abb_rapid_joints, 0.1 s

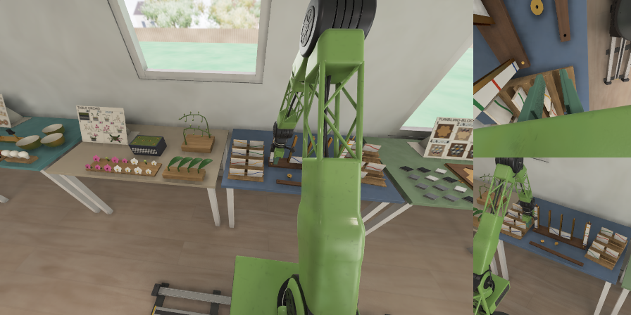R joints -4 39 122 -1 17 -86, 729 43 885, 3 0 -100, -100 0 -3, 28. Torso joints 663. Base. Camera 21 204 1588, 71 8 -70, 11 -99 0
MoveAbsJ [-3.8,39.3,122.1,-0.8,17.1,-85.6], vmax, fine, tool0;
g_MoveTo 27.5;
Set_torso [662.8];
Set_base [0.0,0.0,0.0];

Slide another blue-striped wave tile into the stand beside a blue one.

MoveAbsJ [-8.4,40.2,122.2,-1.2,17.1,-80.6], vmax, fine, tool0;
Set_base [0.0,-0.1,0.0];
